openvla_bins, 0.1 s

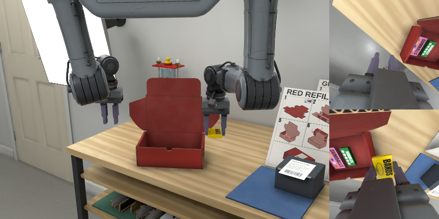R 183 79 1269, 2 95 30, 100 1 -9, 49. L -202 40 1304, 2 95 30, 100 1 -9, 30. Base. Camera 588, -2 -95 -30

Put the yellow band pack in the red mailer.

109 129 133 128 130 128 129 128 128 128 128 128 128 80 128 128 128
